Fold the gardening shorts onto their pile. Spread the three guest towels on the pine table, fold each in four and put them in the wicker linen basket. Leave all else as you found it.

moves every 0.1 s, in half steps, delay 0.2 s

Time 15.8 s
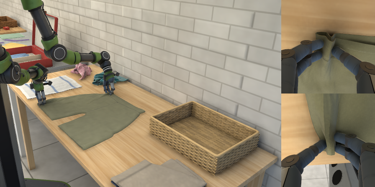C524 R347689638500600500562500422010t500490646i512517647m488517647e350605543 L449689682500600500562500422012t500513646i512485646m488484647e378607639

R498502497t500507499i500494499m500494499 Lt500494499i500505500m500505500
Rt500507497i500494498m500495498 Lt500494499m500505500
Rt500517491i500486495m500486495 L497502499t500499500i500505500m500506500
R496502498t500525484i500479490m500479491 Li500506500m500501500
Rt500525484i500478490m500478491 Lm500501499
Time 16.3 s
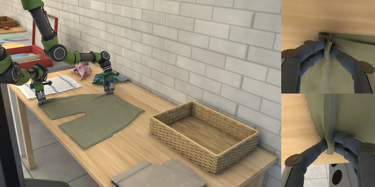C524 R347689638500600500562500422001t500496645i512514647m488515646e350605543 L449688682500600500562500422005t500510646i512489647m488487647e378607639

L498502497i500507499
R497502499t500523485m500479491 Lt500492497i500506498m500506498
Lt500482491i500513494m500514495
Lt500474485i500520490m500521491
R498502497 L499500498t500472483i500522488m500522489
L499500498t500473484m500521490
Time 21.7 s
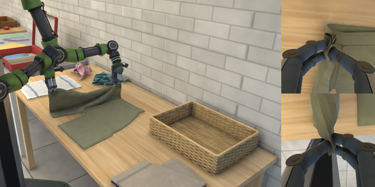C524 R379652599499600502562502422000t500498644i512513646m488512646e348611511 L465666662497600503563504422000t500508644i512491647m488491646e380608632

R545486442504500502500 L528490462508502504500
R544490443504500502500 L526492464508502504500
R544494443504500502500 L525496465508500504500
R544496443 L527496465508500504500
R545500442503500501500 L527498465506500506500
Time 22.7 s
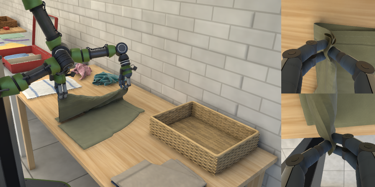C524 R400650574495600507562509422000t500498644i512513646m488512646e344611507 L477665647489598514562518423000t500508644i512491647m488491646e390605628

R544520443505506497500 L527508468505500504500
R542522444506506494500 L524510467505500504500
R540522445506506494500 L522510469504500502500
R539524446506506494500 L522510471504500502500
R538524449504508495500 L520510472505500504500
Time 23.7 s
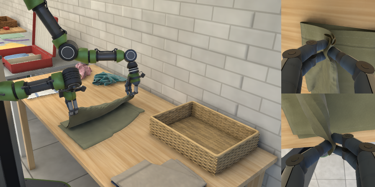C524 R418661551500599516557513419000t500498643i512513646m488512646e344611509 L488671635483596521560527425000t500507644i512491647m488491646e402600625

R531540460501504502500 L517520479504500502500
R528542462 L516520480504500502500
R526542466501502504500 L512520482504500502500
R522540469499502506500 L512520485505500504500
R522538471500502507500 L510520486
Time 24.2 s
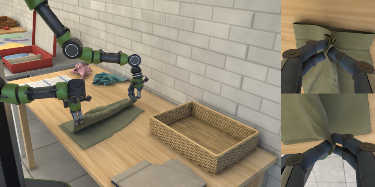C524 R425669544500599517555514417000t500498643i512513646m488512646e348611510 L491675631480595524559531426000t500507644i512491647m488491646e408597624

R519536474498502508500 L510518486504500502500
R518534476498500508500 L507518488504500502500
R515532478498500508500 L507514488
R514530481500498507500 L504514492503502501500
R512528485500496507500 L504510492503502501500
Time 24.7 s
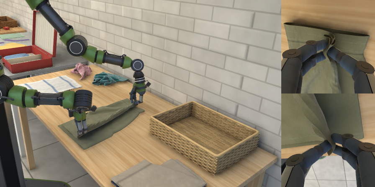C524 R430678537494598517553517417000t500498643i512513646m488512646e358611510 L494681628477594527559535427000t500507644i512491647m488491646e415591622

R510526489502492506500 L503510493503500501500
R508522490502488506500 L503506493
L499504496502500499500
R501504494501494502500
hold
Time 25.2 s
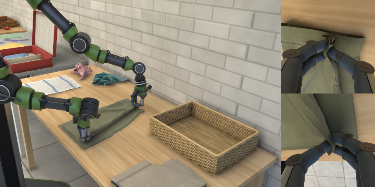C524 R432685535488598517556521420000t500498643i512513646m488512646e366609510 L495684626477593529558537428000t500507644i512491647m488491646e419588621

L496494501
R497496499
hold
hold
hold
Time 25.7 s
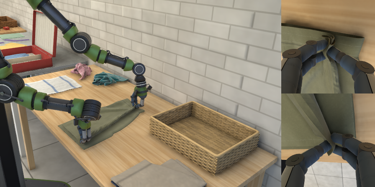C524 R433685534488598517557521421000t500498643i512513646m488512646e366609510 L495684626477593529558537428000t500507644i512491647m488491646e419588621

R501498497t500521487i500480491m500482492 L499496498t500477487i500520490m500519491
R501498494t500508494i500490495m500491496 L501496494t500489493i500509494m500508495
R503498491t500487500i500505499m500505499 L504496492t500508500i500493499m500493500
R507496488t500476502i500513501m500513501 L505496489t500519502i500484500m500484501
R508496487t500474502i500515501m500515501 L507494488t500521502i500482500m500482501
R508496487t500482502i500511501m500511501 L506496487
R507498488t500493500 L506494487t500506500i500494500m500495500
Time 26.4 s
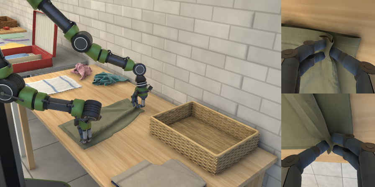C524 R434685533488598517557521421018t500483644i512519646m488519646e368609509 L497685625477593529558537428019t500518645i512482646m488482646e422586620

R507498488t500499500i500501500m500501500 L504496488t500501500i500499500
R507498488t500501500 L502494489t500499500
R506496491 L501494490
L498494494t500495499i500503500m500504499
Lt500492498i500506499m500506499
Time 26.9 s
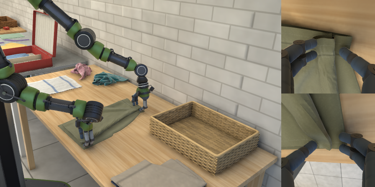C524 R436685530488598517557521421037t500472645i512526646m488526646e370608509 L499685622477593529558537427037t500528645i512473646m488474647e426581619

Lt500501500i500500501m500499500
Lm500498501
Li500497501
hold
Lm500499500
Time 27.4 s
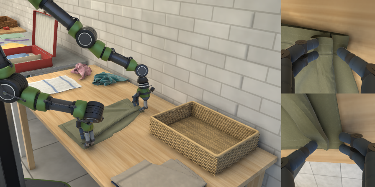C524 R436685530488598517557521421036t500473645i512526646m488526646e370608509 L499685622477593529558537427034t500526645i512475647m488475647e427580619

Rt500495500i500505500m500505500 Lt500504501i500496500m500496500
R499492506497504495500t500488500i500512500m500512500 L489488495497498502500t500512501i500488500m500488500
R500484512493508490500 L485482491491496504500t500511500
R503476519491506487500 L474472486485492503500m500491500
R506470527490498485500 L465466480480492499500
R509470535488488486500 L457468475478492493500
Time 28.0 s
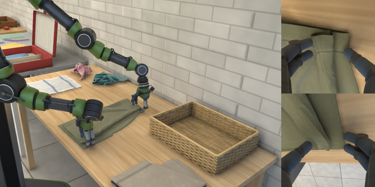C524 R437684532492599514556516418058t500462645i512537646m488537646e367609509 L498683620475594525559535427057t500538646i512464647m488464647e424584619

R507476541485482488500 L454474470478492485500
R509484542483480489500 L453484469479490478500
R510492544483478489500 L452490467480488473500
R510496544483478489500 L451494465482488469500
R508498545483476489500 L448496465484486468500
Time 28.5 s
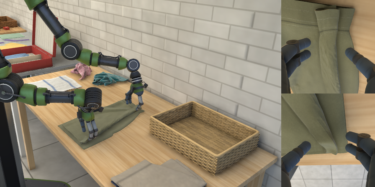C524 R439680539499600505564504423060t500461645i512538646m488538646e365609512 L490679615483598510566519427059t500539645i512463647m488462647e406598620

R506498546485478488500 L448498465482486469500
R506498546487478487500 L448500465481486472500
R505500547487482487500 L448502465482488476500
R504502546488482486500 L451504465484488479500
R504502538491486489500 L459504470486490483500
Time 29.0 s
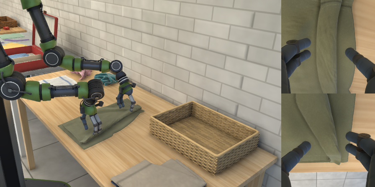C524 R441680549509599493576488437060t500461645i512538646m488538646e368609516 L479679607506600495575492434059t500539645i512463647m488462647e377609620

R503502529493488490500 L467504476490492488500
R502500518 L478502485493494493500
hold
hold
L499496498
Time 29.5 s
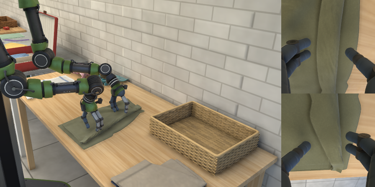C524 R442681555516598489580481443060t500461645i512538646m488538646e369608518 L473681602515598489577481439059t500539645i512463647m488462647e366611619

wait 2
R497498499 L497498499
R497504499 L497502499
R497508499 L497508499
R499510498 L499510498
R499510498 L499512498
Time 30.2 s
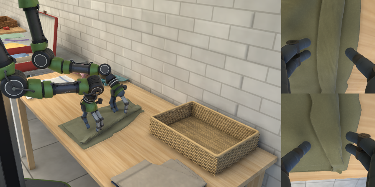C524 R442681555516598489580481443060t500461645i512538646m488538646e369608518 L473681602515598488577481439059t500539645i512463647m488462647e366611619

R499510498 L499512498
R499510498 L499512498
R501510497 L499510498
R504508495 L501508494
R507506493 L504504492
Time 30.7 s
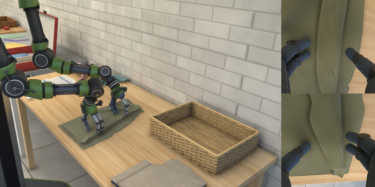C524 R442685555516598489580481443060t500461645i512538646m488538646e369608519 L473685602515598489577481439059t500539645i512463647m488462647e367611619

R509504492 L508502490
R509502492 L509500492
R511498491 L509498492
R511498491 L510496489
R511498491 L510496489
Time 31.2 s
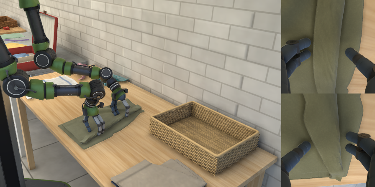C524 R444686553516598489580481443060t500461645i512538646m488538646e371608519 L475686600515598489577481439060t500539645i512462647m488462647e370610619

R509498492 L510498489
R509496492 L510498489
R509496492 L511496491
R511496491 L511496491
R511498491 L511496491
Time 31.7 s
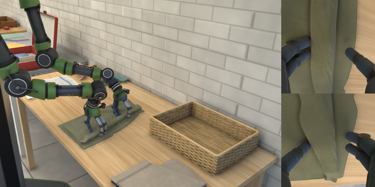C524 R447686552516598489580481443060t500461645i512538646m488538646e373607519 L478686598515598488577481439060t500539645i512462647m488462647e372610619

R511498491 L508496490
R509496492 L508496490
R509496492 L510496489
R508496490 L511496491
R510498489t500501500 L511496491
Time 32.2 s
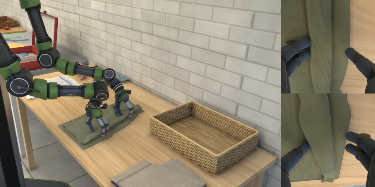C524 R449686550516598489580481443060t500460645i512538646m488538646e375606519 L480686596515598489577481439060t500539645i512462647m488462647e375610618

R510498489t500501501 L511498491
R511498491 L511498491
R511496491 L511496491
R511496491t500502500 L511496491
R511496491 L510496489
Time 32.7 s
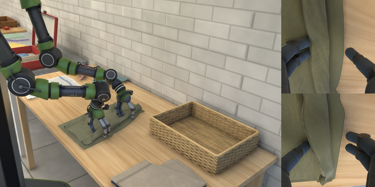C524 R451686548516598489580481443061t500460646i512538646m488538646e377606519 L482686595515598489577481439060t500539645i512462647m488462647e377609618

R508498490 L510496489
R508498490 L508496490
L506496494
R504496495t500502499
hold
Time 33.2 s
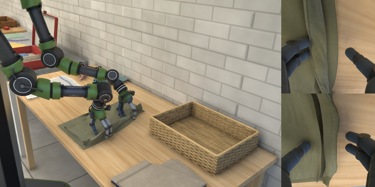C524 R454686546516598489580481443060t500461646i512538646m488538646e379605519 L485686593515598489577481439060t500539645i512462647m488462647e380608617

hold
hold
Rt500499500
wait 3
R496490501 L497488499502502499500
R494480502 L496478501
R492470505497500499500 L492466503503504501500
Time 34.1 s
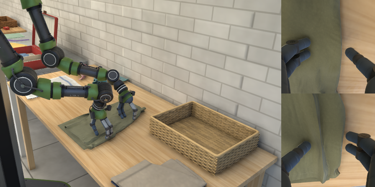C524 R454686546516598489580481443060t500461645i512538646m488538646e379605519 L485686592515598489577481439060t500539645i512462647m488462647e380608617

R488466508 L492460505502504503500
R483470511 L487460509503504505500
R477478513500502500500 L484462513506504506500
R470488520 L479468516507504507500
R462494525 L475472521508504509500
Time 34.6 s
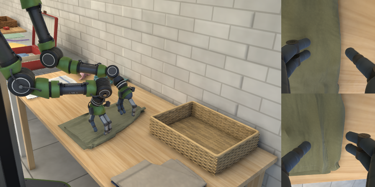C524 R452680548516598488580480443060t500461645i512538646m488538646e376606519 L483679594513599490576484437060t500539645i512462647m488462647e378609618

R453496531500502500500 L469478525508506509500
R450496533 L465480530508506509500
R444498535 L460484534508508509500
R443498537 L459484536508508509500
R440498537502502499500 L456486536507508507500
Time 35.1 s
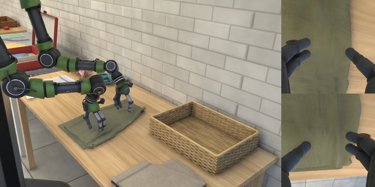C524 R443680554516598487579480442060t500461645i512538646m488538646e369608518 L477674600507600496574492433060t500539645i512462647m488462647e374610619

R444498535 L455488537505508508500
R446498531502502499500 L455488537504508507500
R451498527502502499500 L456488536503508505500
R456504524502504499500 L455488534502508503500
R463512520 L455488534501508502500
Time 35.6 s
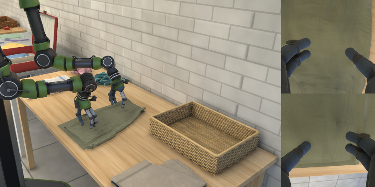C524 R432680562516598488578479441060t500461645i512538646m488538646e361610517 L468672608502600500570499428060t500539645i512462647m488462647e368611620

R469520515500506500500 L458490530501508502500
R474524512 L463492527501508502500
R479524509500504500500 L468494521
R483518504502504499500 L475494516500504500500
R489510502 L483494511
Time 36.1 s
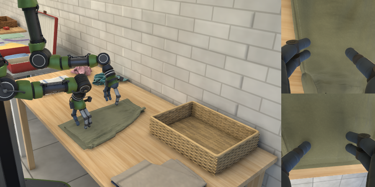C524 R426684565516598487576479439060t500461645i512538646m488538646e358610516 L460671614501600500566500425060t500539645i512462647m488462647e363611620

hold
hold
hold
R495498503 L499498498
R490498507
R483498511
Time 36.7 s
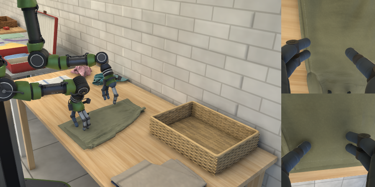C524 R424686566516598488575479437059t500461645i512538646m488538646e357610516 L458671616500600500565500424060t500539645i512462647m488462647e360611620

R479498516t500499501
R478496517
R476496518
R476498518t500498500
R478498517
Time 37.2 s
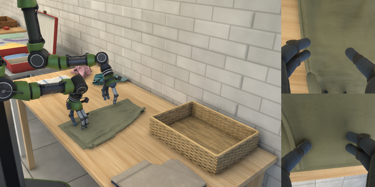C524 R421686569516598488575479437059t500462646i512538646m488538646e356611515 L458671615501600500565500424060t500539645i512462647m488462647e360611620

R479498516t500498500
R484498513
R488498508
hold
hold
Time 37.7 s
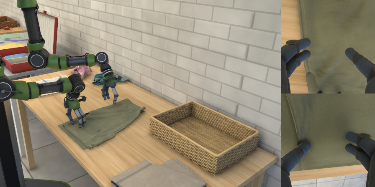C524 R417686572517598488575479438060t500461646i512538646m488538646e355611515 L458671615500600500565500424060t500539645i512462647m488462647e360611620

R497498499t500498500
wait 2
R497492499501500502500t500501500i500499500m500499500 L498496501500506500500t500495500i500505500m500505500
R497488499t500508499i500494500m500494500 L498496501501512502500
R499480498501500502500t500503500i500497500m500497500 L498496501501518502500t500499500i500501500m500501500
R499476498501502502500t500508499i500494500m500494500 L497496502501524502500t500493499i500506499m500506499
R501470497502502503500t500517496i500486498m500486498 L498496504501528502500t500499500i500501500m500502500
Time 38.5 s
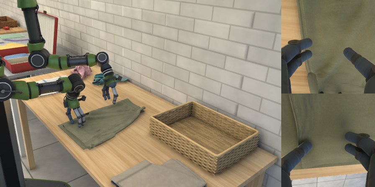C524 R417685572516598488575480437052t500466645i512535646m488535646e354611515 L458671616500600500561500421053t500535645i512466647m488465647e361611620

R501470497503502505500t500505500i500496500m500496500 L498496504501532502500
R501472497505504504500t500495501i500502500m500502500 L498496504501536502500i500499500
R501478497505506504500 L498496504501540502500
R499484496505506504500 L498496504500542500500
R499488496503508505500 L498496504500544500500
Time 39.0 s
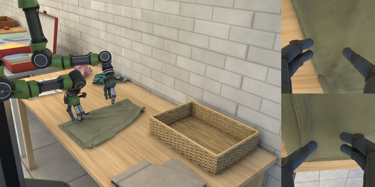C524 R417680572513599490574484435045t500469645i512531646m488531646e354611515 L458671617499600501540502408049t500534645i512467647m488467647e366611620

R499492496505508504500 L498496504499544498500
R501494494505510504500 L496496505499544498500
R501494494505512504500 L496496505498544497500
R501494494505514504500 L496496505498544497500
R503494493505514504500 L496496505498544494500
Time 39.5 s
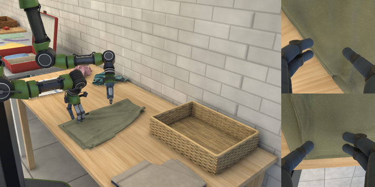C524 R417678571509599493570489430049t500466645i512532646m488532646e354611514 L458671618501600501509501400050t500534645i512467647m488467647e370610621

R503494493505514504500 L496496505499544491500
R503494493505516504500 L496496505497544488500
R502496492505516504500 L496496505497542485500
R502496492505516504500 L496496505499540484500
R502496492505518504500 L493496504500538481500
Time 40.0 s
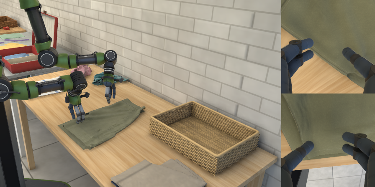C524 R418678570505600496563494422049t500466645i512532646m488532646e353611513 L457670619508600498477500403050t500534645i512467647m488467647e372610622

R502496492505518504500 L493496504500538478500
R502496492503518505500 L493498504502536477500
R501496494502516503500 L493498504504536476500
R503494493502516503500 L493498504505536475500
R501496494504516502500 L495496503508538476500
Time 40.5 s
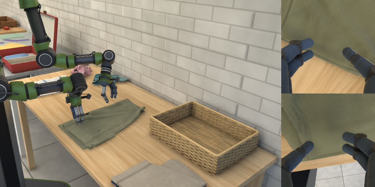C524 R419677569501600498552498415049t500466645i512532646m488532646e352611512 L457671620522597494451506413050t500534645i512467647m488467647e369610622

R501496494503516501500 L494498502511538476500
R501496494503516501500 L494496502512538478500
R501496494501516502500 L494498502516538480500
R501496494501516502500 L496496501517540482500
R501496494500514500500 L496496501519540485500
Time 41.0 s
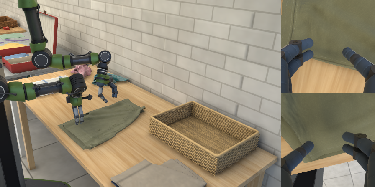C524 R419677568500600500543500410049t500466645i512532646m488532646e351611512 L457670621535593493433520428050t500534645i512467647m488467647e364611621

R500496493500514500500 L496494501520540487500
R498496494500512500500 L496494501521538489500
R499496496500512500500 L494494499522538490500
R499494496500512500500 L493494500524538489500
R499494496500514500500 L494492499525538491500
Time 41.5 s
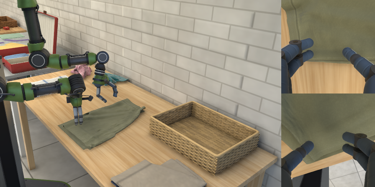C524 R420677567499600500533501406049t500466645i512532646m488532646e350611511 L456670621543590494419536454050t500534645i512467647m488467647e361611620

R499496496499514498500 L494492499524538494500
R499496496499512498500 L494490499526538495500
R499496496500512500500 L494490499524540496500
R499496496500512500500 L494490499524540496500
R499496496500512500500 L494490499525540498500
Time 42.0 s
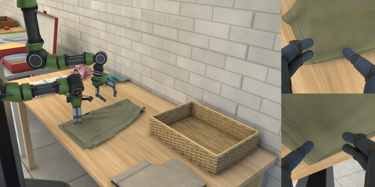C524 R420676566499600500523500403049t500466645i512532646m488532646e348611510 L455669621547588498412547489050t500534645i512467647m488467647e358611619

R499496496500512500500 L493490500525538498500
R499496496500512500500 L494488499523540499500
R499496496499512498500 L494488499522540500500
R499496496499512498500 L493486497521540503500
R501496497502512499500 L493486497521540503500
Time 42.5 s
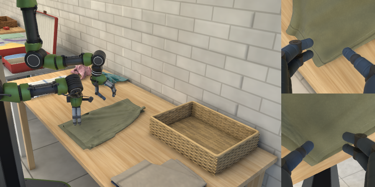C524 R420676565499600500516500401049t500466645i512532646m488532646e347611509 L455667621548588499414547520050t500534645i512467647m488467647e357611619

R499496496502512499500 L493486497520540506500
R499496496500512500500 L493486497519542507500
R498496497500512500500 L493486497519542507500
R498496497500512500500 L493486497518542510500
R498496497500510500500 L493488497518540510500
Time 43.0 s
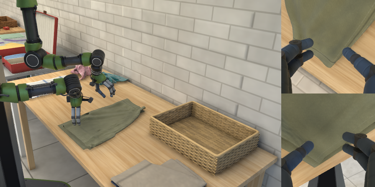C524 R421676564499600500506500400049t500466645i512532646m488532646e345611508 L453665621544590497425538554050t500534645i512467647m488467647e356611620

R498496497500508500500 L496488498517536511500
R499496498500508500500 L496490498514528510500
R499498498 L496492498508518509500
R499498498500506500500 L496494498505510508500
hold
